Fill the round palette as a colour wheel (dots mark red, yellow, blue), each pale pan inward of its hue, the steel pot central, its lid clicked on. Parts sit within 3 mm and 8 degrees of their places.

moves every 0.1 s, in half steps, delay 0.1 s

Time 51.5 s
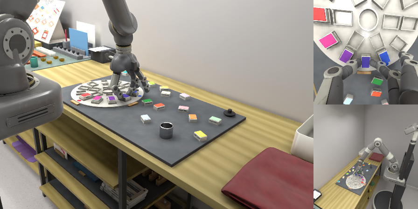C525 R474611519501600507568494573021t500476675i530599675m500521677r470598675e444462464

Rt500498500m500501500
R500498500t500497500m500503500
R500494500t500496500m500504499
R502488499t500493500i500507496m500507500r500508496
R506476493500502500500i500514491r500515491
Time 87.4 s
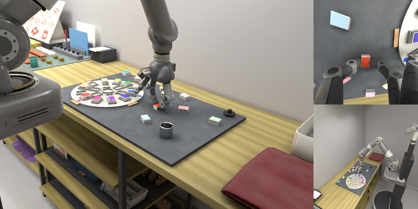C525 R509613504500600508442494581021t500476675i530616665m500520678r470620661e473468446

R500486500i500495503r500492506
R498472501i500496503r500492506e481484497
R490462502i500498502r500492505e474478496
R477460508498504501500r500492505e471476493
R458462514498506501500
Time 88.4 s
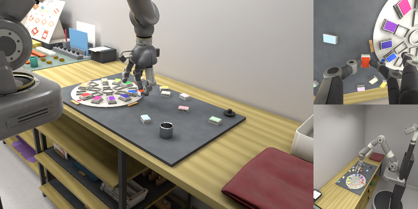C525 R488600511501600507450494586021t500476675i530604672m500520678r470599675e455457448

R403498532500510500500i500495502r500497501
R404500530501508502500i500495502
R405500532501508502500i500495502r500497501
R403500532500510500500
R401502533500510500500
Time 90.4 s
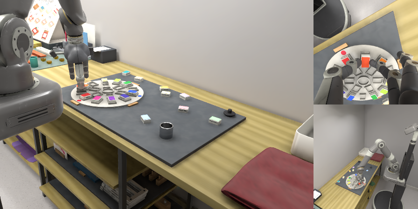C525 R427607531502600507472494596021t500476675i530595676m500520678r470596676e427460466

R499518498
R500512500
R500510500
hold
R500502500
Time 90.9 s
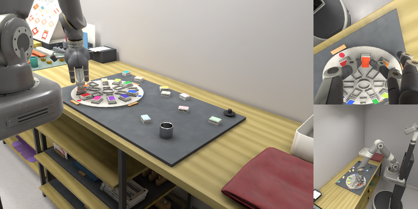C525 R427611530502600507472494596021t500476675i530595676m500520678r470596676e426461469

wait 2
Rt500507498m500490497r500499500
Rt500502499m500496499
R500498500t500499500m500501500r500501500
Rt500498500m500502500r500501500
R502496499t500497500m500503500
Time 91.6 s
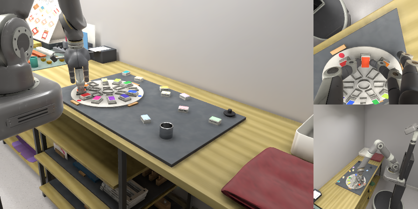C525 R427611531502600507472494596024t500475675i530595676m500522678r470596676e426461468

R502490499t500496500m500504500
R502476505500498500500t500493500i500514493m500507500r500514492
R507466515502494499500t500495500i500517491r500517490
R519462533501488497500i500517490r500516490
R530466552501484497500i500516489m500502500r500515490
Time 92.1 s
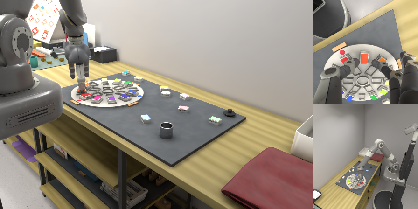C525 R428605533503600508469494595037t500469675i530608669m500529678r470609669e427459466

R538478571501480497500i500513490r500511492
R545486581501480497500i500509492r500510493
R549492585501480497500
R547496586503480497500r500503497
R548498588503480497500i500503497
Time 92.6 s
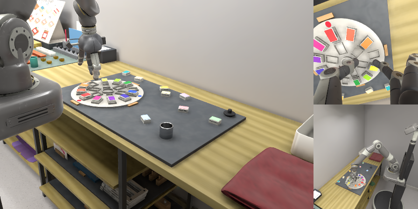C525 R440600554504600508451494587039t500468675i530619662m500530678r470624658e435468474

R548498588503480497500i500503497r500502498
R550500587505480496500i500503497r500503497
R550500587505480496500i500503497r500503497
R548502588505480496500r500505496
R548504588505480498500i500505496
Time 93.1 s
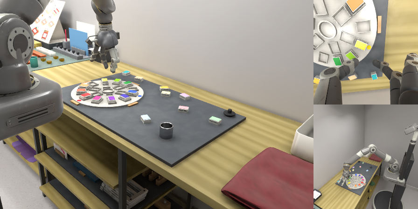C525 R454600579505599511435495576039t500468675i530616664m500530678r470621661e442486486

R546508584505480498500r500504496
R544512579505480496500i500505496r500501499
R537520569505480496500i500505496
R529524555505482498500i500505496
R521522537504488498500
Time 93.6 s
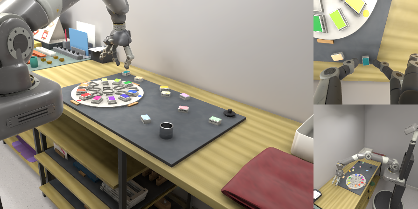C525 R465604600504599514421495562039t500468675i530621660m500530678r470625657e445511497

R512516521504492498500
R505508511
hold
R500500500
hold
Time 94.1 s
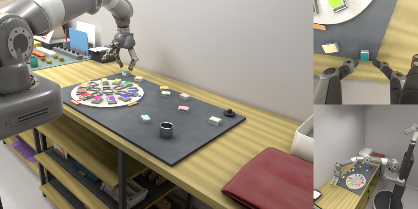C525 R468607604504599516418494557039t500468675i530625657m500530678r470625657e445517499

R500504500
R501516497500496500500
R501528497500492500500
R502528499500494500500
R500520500
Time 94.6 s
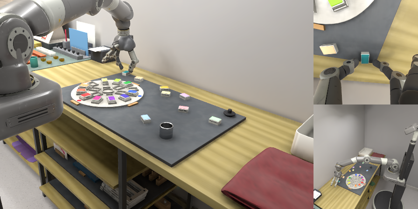C525 R468611604504599516416494554039t500468675i530625657m500530678r470625657e445520499

R500512500
hold
hold
hold
Rt500505501i500501499m500497501r500501499
hold
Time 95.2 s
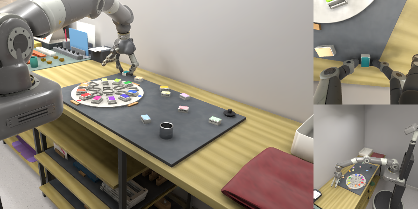C525 R468613604504599517416494554039t500468675i530625657m500530678r470625657e445521499

Rt500505501
Rt500504500i500501499m500496500r500501499
Rm500496500
Rm500496500
Rm500495500
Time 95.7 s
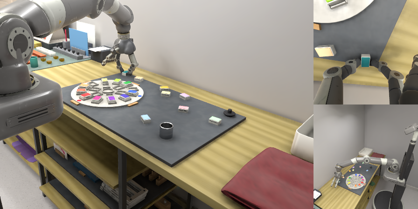C525 R468613604504599517416494554027t500474676i530626656m500525679r470626655e445521499

Rm500495499
hold
Rt500502500m500495499
Rt500503499m500494498
Rt500504499
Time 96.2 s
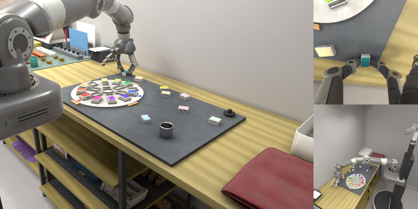C525 R468613604504599517416494554023t500474676i530626655m500521679r470626655e445521499

R500498500t500504498m500494498
R500486500t500505498
R499472498t500506498
R501462488500504500500
R505458476500510500500
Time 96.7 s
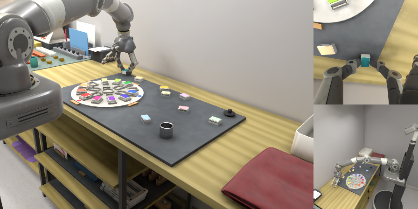C525 R467609604504599517416494554022t500475676i530626655m500520678r470626655e446516498

R511460460500518500500
R514468443500524500500
R515478425498526501500
R516484414498526501500
R521490410500526500500
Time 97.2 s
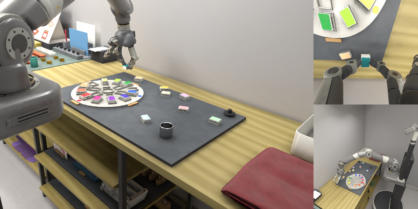C525 R471601589507598516429494570022t500475676i530626655m500520678r470626655e448491487

R521496405498528501500
R519502406498528501500
R520504408498528501500
R519508410498526501500
R517512416498526501500
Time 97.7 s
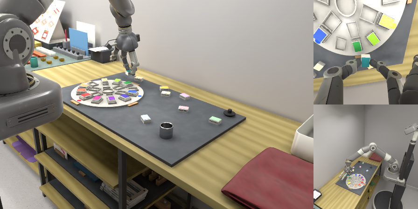C525 R477600563511598514450493586022t500475676i530626655m500520678r470626655e448474475

R516518427498526501500
R512520444498524501500
R508522464498518501500
R504518479497512499500
R501510488
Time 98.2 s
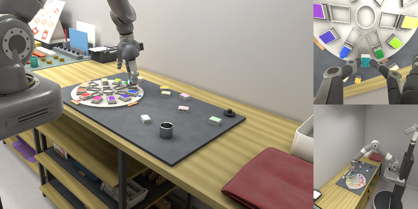C525 R481606547513599511470494595022t500475676i530626655m500520678r470626655e447470472

hold
R501498502500500500500
hold
R500500500
hold
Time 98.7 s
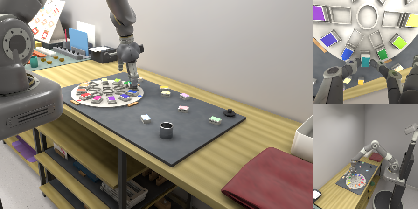C525 R481606546514599510471494596022t500475676i530626655m500520678r470626655e447470472

R500504500
R498512501
R498518501
R500516500
R500512500
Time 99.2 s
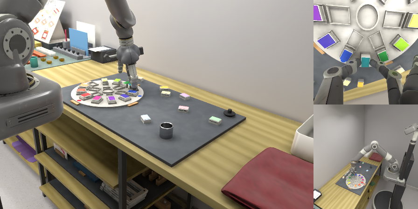C525 R480610546514599510471494596022t500475676i530626655m500520678r470626655e447472473

R500510500
R499508498
hold
R497502499
hold
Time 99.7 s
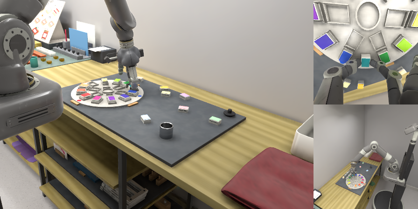C525 R481611546514599510471494596022t500476676i530626655m500521678r470626655e447473474

hold
Rt500499500m500499500
R500500500t500501500m500499500
Rt500499500m500501500
R500498500t500497500m500503500
R500494500t500496500m500504500
R502488499t500492500m500509500
R507478501t500495500i500499501m500507499r500499501
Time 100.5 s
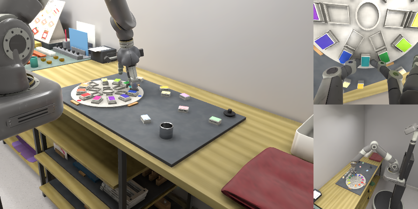C525 R481610546514599510471494596029t500472676i530626655m500524679r470626655e447472473

R516466502501500502500
R536464506500502504500
R555468511499506507500i500499501r500499501
R572476514497506508500
R583486515497504508500
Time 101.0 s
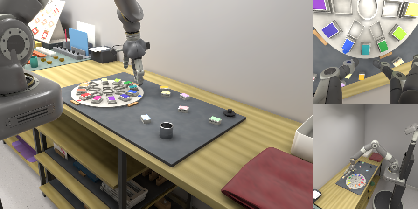C525 R490602548510599509474494596039t500468676i530625656m500530678r470625656e454473470

R586500516499504507500
R582512516501506506500
R569520513500506504500
R557522510500504504500
R538522507500504504500
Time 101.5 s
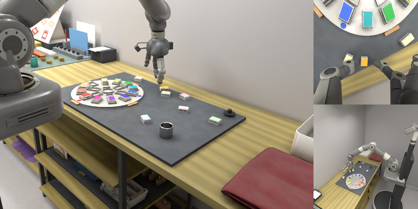C525 R512604552504600507479494598039t500468676i530625657m500530678r470625657e467487473

R523518503
R510510502
hold
hold
hold
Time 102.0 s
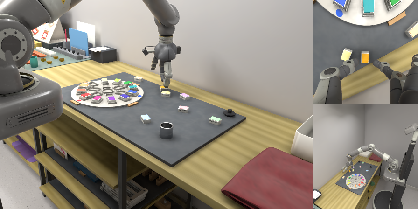C525 R516607553503600507480494598039t500468676i530625657m500530678r470625657e469490474

R500514500t500505500m500492500
R500528500500498500500m500490500
R500530500t500505500m500496500
R500520500t500505500m500495500
R500510500t500505500
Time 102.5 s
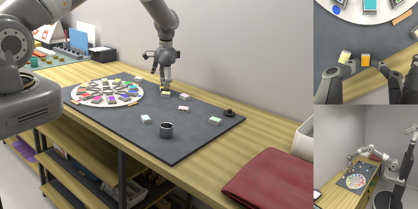C525 R516612553503600507480494598027t500473676i530625657m500523678r470625657e470493475

Rt500501499i500499501m500497499r500499501
R500502500t500504499i500496503m500492498r500496504
Rt500508497i500493506m500487495r500493506
Rt500509497i500493506m500486495r500493506
Rt500509497i500492506r500492506
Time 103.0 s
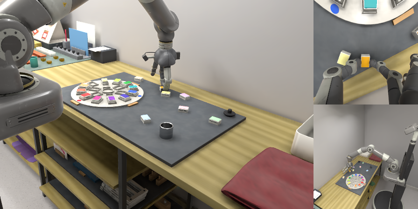C525 R516613553503600507479494598021t500476675i530619662m500520677r470619662e470494476

R500498500i500492506r500492506
R500486500i500492506r500492506
R498472501i500492505r500492505
R489462500500504500500i500492505r500492505
R476458500500512500500i500493504r500494504
